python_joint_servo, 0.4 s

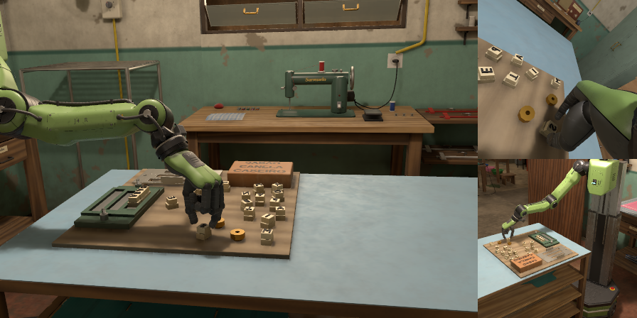R joints 30 25 62 -62 29, 609 -443 48, -5 -7 -100, 80 -60 0, 15, tips 14 26 124, 15 68 126, 7 44 75, -10 41 66. Torso joints 783. Base. Camera 576 -1283 407, 12 95 -27, 99 -13 -3
arm.servo_j([0.519, 0.430, 1.077, -1.088, 0.501])
arm.gripper.move(0.015)
arm.move_thumb(0.014, 0.026, 0.124)
arm.move_index(0.015, 0.068, 0.126)
arm.move_middle(0.007, 0.044, 0.075)
arm.move_ring(-0.010, 0.041, 0.066)
torso.move(0.783)
base.move(0.000, 0.000, 0.000)

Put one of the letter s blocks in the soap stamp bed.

arm.servo_j([0.522, 0.425, 1.033, -1.049, 0.517])
arm.move_thumb(0.015, 0.025, 0.124)
arm.move_middle(0.007, 0.044, 0.074)
arm.move_ring(-0.010, 0.041, 0.065)
